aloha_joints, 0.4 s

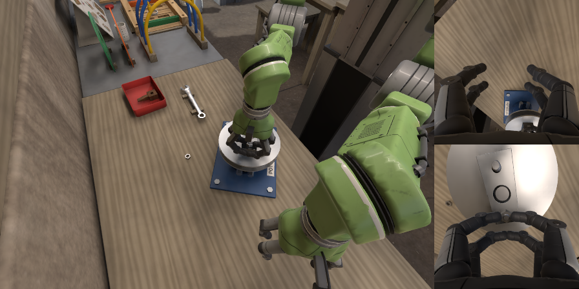R joints -40 -3 34 76 129 136 37, 396 69 933, 0 0 -100, -68 74 0, 12, tips 19 -14 130, 18 14 131, -18 6 130, -18 -6 130. L joints 17 -10 52 68 125 142 -110, 473 317 975, 0 0 -100, 78 -62 0, 69, tips 18 42 146, 18 -43 147, -18 -43 146, -18 43 146. Torso joints 838. Base. Camera 635 324 1416, -29 -52 -80, -87 49 0
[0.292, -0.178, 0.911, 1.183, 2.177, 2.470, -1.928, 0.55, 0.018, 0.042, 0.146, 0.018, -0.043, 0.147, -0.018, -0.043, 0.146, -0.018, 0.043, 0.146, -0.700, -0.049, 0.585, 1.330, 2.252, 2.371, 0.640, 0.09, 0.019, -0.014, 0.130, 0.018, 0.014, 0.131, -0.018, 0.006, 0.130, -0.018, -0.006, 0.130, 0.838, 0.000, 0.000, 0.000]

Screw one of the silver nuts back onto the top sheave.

[0.291, -0.178, 0.911, 1.183, 2.176, 2.471, -1.928, 0.55, 0.018, 0.043, 0.146, 0.018, -0.043, 0.147, -0.018, -0.043, 0.146, -0.018, 0.043, 0.146, -0.662, -0.018, 0.465, 1.450, 2.216, 2.421, 1.519, 0.00, 0.019, -0.009, 0.127, 0.018, 0.004, 0.126, -0.018, -0.003, 0.125, -0.018, 0.003, 0.125, 0.838, 0.000, 0.000, 0.000]
